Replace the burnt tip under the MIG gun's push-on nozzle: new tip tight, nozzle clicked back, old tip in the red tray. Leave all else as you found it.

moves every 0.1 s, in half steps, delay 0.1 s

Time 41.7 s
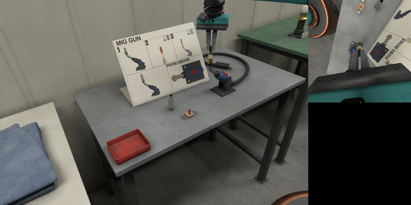C534 R550588464500600500404500529008

R503494498501348502500
R503494498500348500500
R503494498500348500500
R503494498500348500500
R503494498500348500500
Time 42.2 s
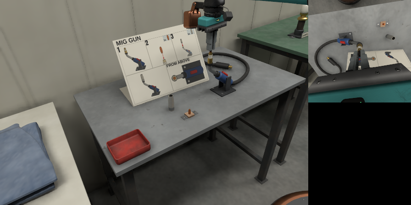C534 R550588464500600500426500433008

R503494498500348500500
R503494498500348500500
R503494498500348500500
R503494498500348500500
R503492498500348500500
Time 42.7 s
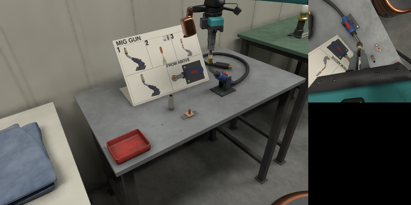C534 R550587464500600500519501402008

R502492499500346500500
R502492499500346500500
R502492499500346500500
R502492499500348500500
R502492499500348500500
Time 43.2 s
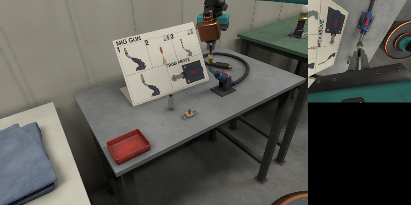C534 R550587464499600500594501466008

R502494499502356499500
R502498499502394499500
R502498499502438499500
hold
hold
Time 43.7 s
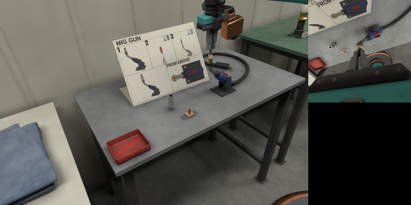C534 R550587464500600500591500541008

hold
hold
R502486499
R502472499
R500450497
R494434492
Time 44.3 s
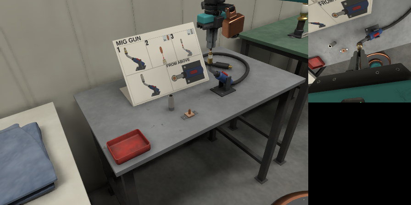C534 R550585464500600500591500542008

R475438474500496500500
R448454452500494500500
R421478427500490500500
R401494412500486500500
R391508402498482501500
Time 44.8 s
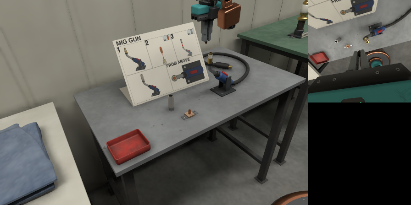C534 R541576457500600501589500545008

R387516400498480501500
R387524400498478501500
R387528400498476501500
R389532399498476501500
R389534399498474501500
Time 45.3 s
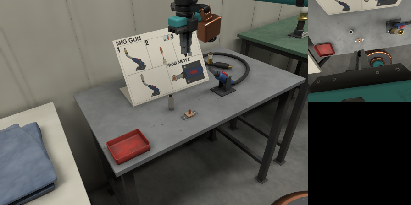C534 R520580437500600500582499557008

R390538400498474501500
R391542402500472500500
R393548404501472502500
R394552405500472503500
R395558407498472501500
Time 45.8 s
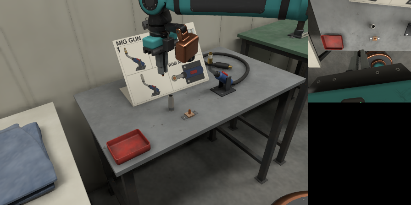C534 R500587420501600501572499570008

R396562408498472501500
R400570410498474501500
R403578413498476501500
R409588419498478501500
R416598424498480501500
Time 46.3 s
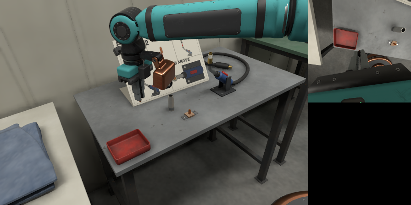C534 R478602400501600500557499582008

R430608435501482502500
R445614449501484502500
R466604466
R481584482498492501500
R494552492
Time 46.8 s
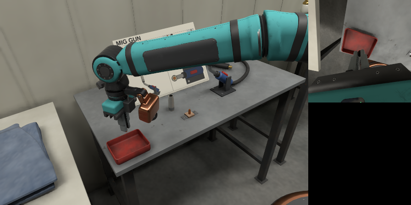C534 R466621390500600501548499588008

hold
hold
hold
hold
R502512499
R502528499
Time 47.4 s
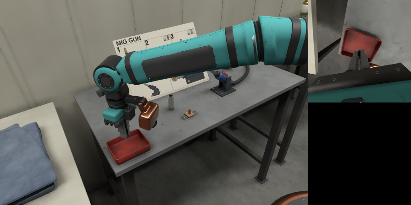C534 R465628389500600500546500589008

R502546499
R502552499
R504546499
R504534499
R503524500
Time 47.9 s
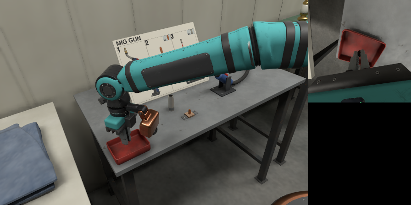C534 R465636389500600500546500589008

R502518499500500500514
R502512499
hold
hold
hold
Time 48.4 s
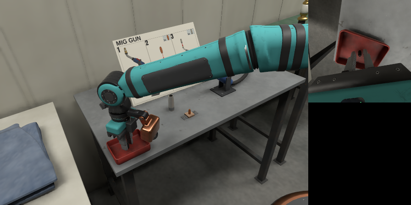C534 R465640389500600500546500589022

hold
R503474500
R503450500
R507420502
R516404508501502502500
R540404525501506502500
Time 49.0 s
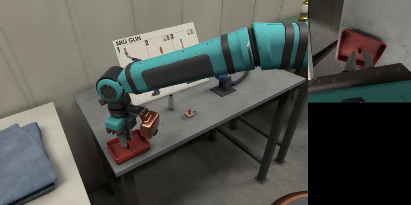C534 R465635389500600500546500589022

R567412544500510500500
R592428563500514500500
R608438574500518500500
R617450579500522500500
R621458581500524500500
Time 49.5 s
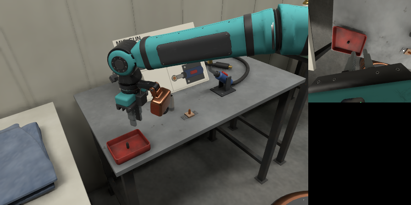C534 R475620396500600500551500586022

R623468584502524499500
R623476584502524499500
R624486586502526499500
R624494586500526500500
R624508586500524500500
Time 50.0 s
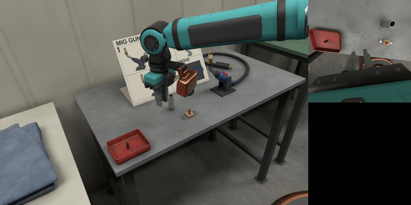C534 R498613413500600500564500577022

R619522582502520499500
R604548569502516499500
R583566555502514499500
R553574535
R529568518
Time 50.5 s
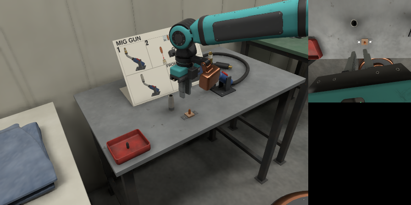C534 R521619430499600500575501566022

R512546506
hold
hold
hold
hold
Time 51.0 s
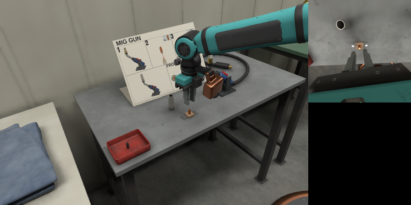C534 R525628432500600500576500565022

R503520500
R503540500
R501556502
R500556500
R502548499
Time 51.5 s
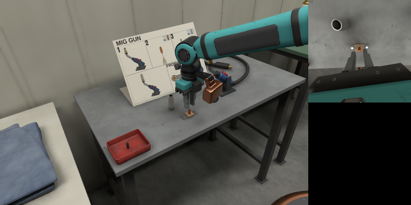C534 R525634432500600500576500565022

R503538498
R503524498
hold
hold
R503500500500500500478
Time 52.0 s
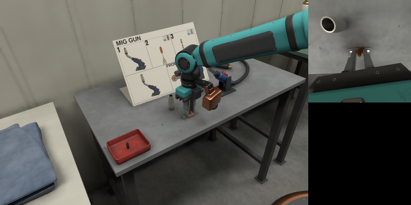C534 R525641432500600500576500565022

R503498500
hold
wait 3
R502486499
R502470499
R503438500500502500500
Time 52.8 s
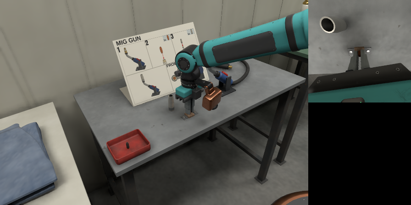C534 R525641432500600500576500565008

R504408502500504500500
R509378508500508500500
R513362513500510500500
R520352523500512500500
R525348529500514500500
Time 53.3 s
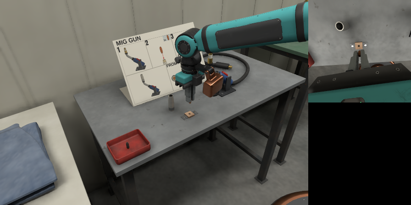C534 R525624433500600500578500562008

R534350537500516500500
R540354545500516500500
R546360553500518500500
R552364561500518500500
R559372570500516500500
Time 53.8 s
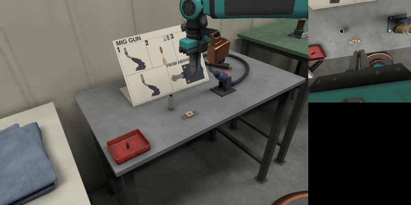C534 R530598439500600500583500555008

R564378577500516500500
R570392585502514499500
R572408586502512499500
R566444578502510499500
R555484564
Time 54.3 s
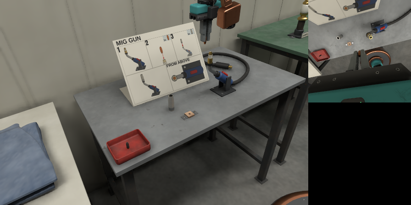C534 R543572455500600500589500545008

R535536541
R520572523
R508586507
R503578500
R503552498
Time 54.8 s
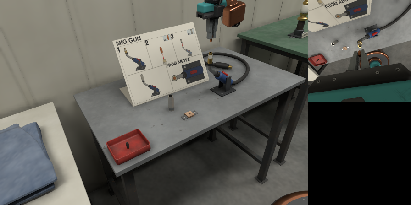C534 R549578464500600500590500543008

hold
hold
R502502499
hold
hold
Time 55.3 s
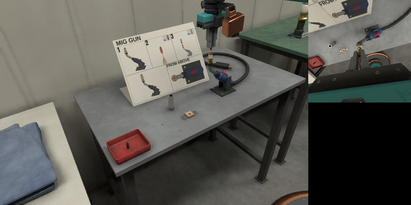C534 R550585464500600500590500543008

R502502499
R502504499
R502508499
R502510499
R502510499
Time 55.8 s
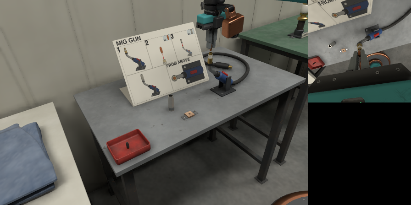C534 R549586464500600500590500543008

R502510499
hold
hold
hold
R502502499500516500500
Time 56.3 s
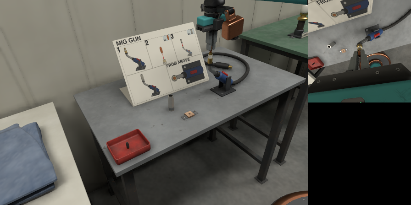C534 R550587464500600500590500543008

R502502499500534500500
R502502499500562500500
R502502499500586500500
R502502499500614500500
R502502499500634500500
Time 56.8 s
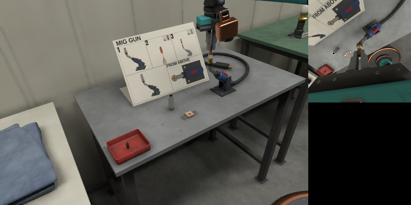C534 R550587464500600500598500518008

R502502499501646502500
R502502499501652502500
R502502499501654502500
R502502499501654502500
R502502499501654502500
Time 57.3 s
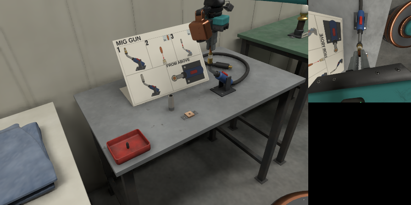C534 R550587464500600500565500424008

R502502499501654502500
R502502499500654500500
R500502500500656500500
R500502500500656500500
R500502500501656502500
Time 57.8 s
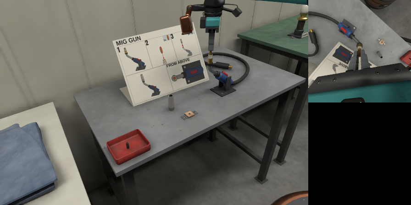C534 R550588464500600500468500405008

R500502500503654500500
R500502500502654499500
R500502500500654500500
R500502500500656500500
R500502500500656500500
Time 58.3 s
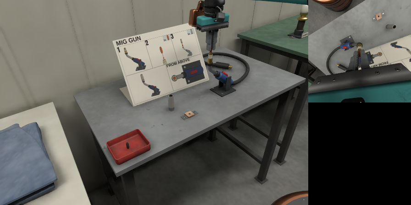C534 R550588464500600500402500480008

R500502500502656499500
R500502500502654499500
R500502500500654500500
R500502500500654500500
R500502500500654500500
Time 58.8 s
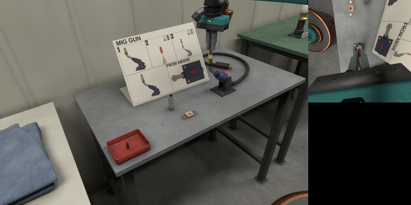C534 R550588464500600500433500574008

R500502500500656500500
R502502499500656500500
R502502499500656500500
R502502499500646500500
R502502499500608500500
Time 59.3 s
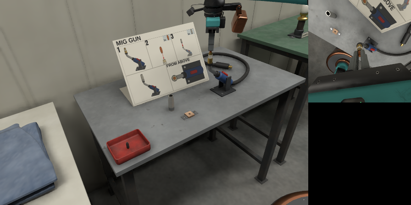C534 R550588464500600500530500595008

R502502499500564500500
hold
hold
hold
hold
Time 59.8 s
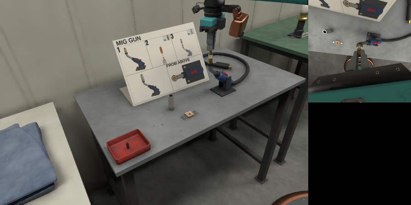C534 R550588464500600500563500578008

R502498499
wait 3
R502500499500482500510
R502502499500460500508
R502500499500422500500
R502498499500390500500
R502496499500368500500
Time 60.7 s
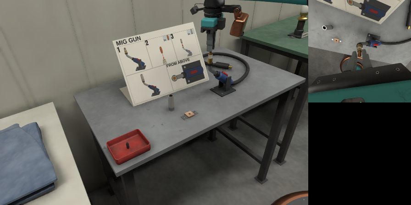C534 R550588464500600500554500584016

R502496499500358500500
R502496499500354500500
R502496499500352500500
R502496499500352500500
R502496499501352502500
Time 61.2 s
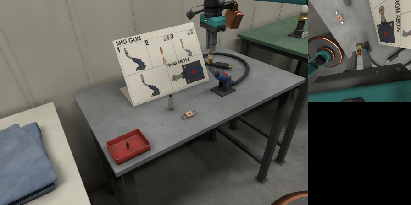C534 R550588464500600500459500591016

R500498497501352502500
R500498497501350502500
R502498499500350500500
R502498499500352500500
R502498499500352500500
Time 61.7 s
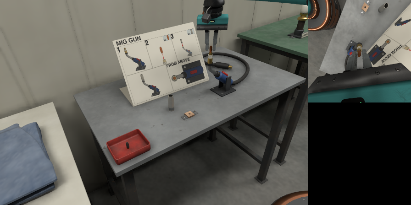C534 R549588464500600500401500514016

R502498499501352502500
R503496498501352502500
R503496498500352500500
R502496499500352500500
R502498499500352500500
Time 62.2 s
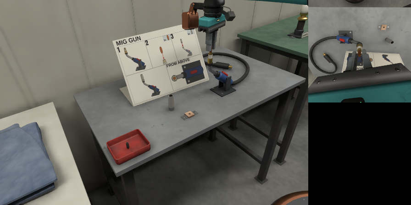C534 R549588464500600500427500431016

R502498499500352500500
R502498499500352500500
R502498499500350500500
R502498499499350498500
R502498499499352498500
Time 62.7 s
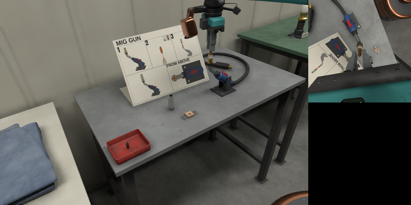C534 R549588464500600501529501404016

R502498499499368498500
R502498499500388500500
R502498499500424500500
hold
hold
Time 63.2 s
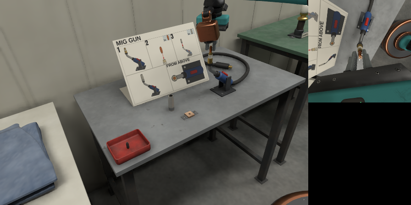C534 R549588464500600500589500454016

hold
hold
hold
R502498499500500500484
hold
hold
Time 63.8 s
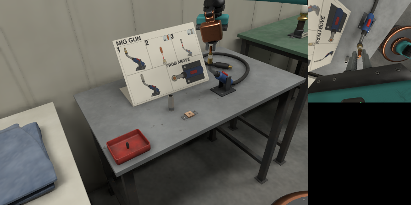C534 R550588464500600500594500465009

hold
R500498500500514500500
R500498500500544500500
R500498500500580500500
R500498500500612500500
R500498500501634502500
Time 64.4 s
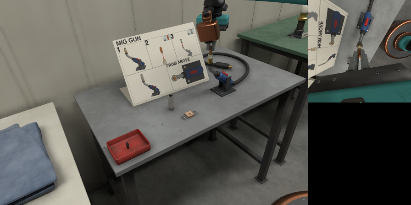C534 R550588464500600500586500450008

R500498500501646502500
R500498500501652502500
R500498500501654502500
R500498500501654502500
R500498500501654502500
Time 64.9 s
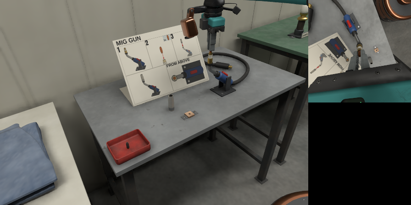C534 R550588464500600500510499400008

R500498500503654500500
R500498500503654500500
R500498500503654500500
R500498500503654500500
R500498500502654499500
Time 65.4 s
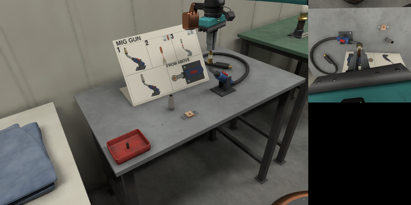C534 R550588464500600500420500440008

R500498500502654499500
R500498500502654499500
R500498500502654499500
R500498500502654499500
R500498500502654499500
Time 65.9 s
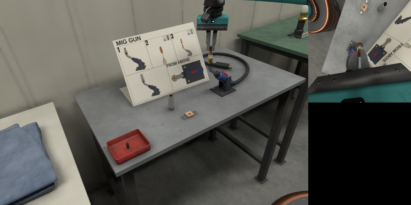C534 R550588464500600500408500538008

R500498500500654500500
R500498500500654500500
R500498500500654500500
R502498499500654500500
R502498499500654500500
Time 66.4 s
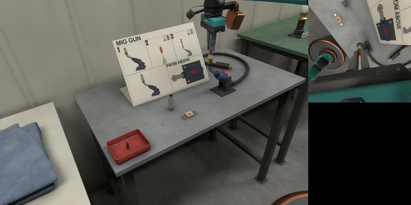C534 R550588464500600500485500599008

R502498499500636500500
R502498499500594500500
hold
hold
hold
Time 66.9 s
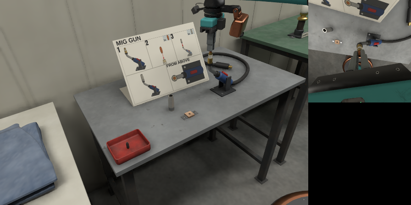C534 R550588464500600500561500579008

hold
hold
R502498499500484500510
R502498499500462500508
R502498499500424500500
R502496499500390500500
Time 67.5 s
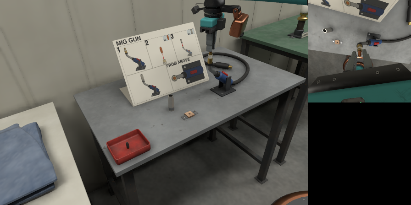C534 R550588464500600500558500582017

R502496499500366500500
R502496499500356500500
R502498499502352499500
R502498499503352500500
R502498499501352502500
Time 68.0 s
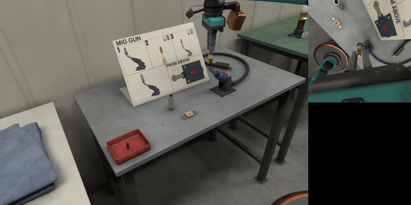C534 R550588464500600500478501598016

R502498499500352500500
R502498499500352500500
R502498499500352500500
R500498497500352500500
R502498499500352500500
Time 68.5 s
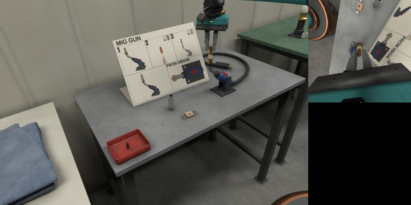C534 R549588464500600500406500534016

R502498499501352502500
R502498499501352502500
R503496498500352500500
R503496498500352500500
R502498499500352500500
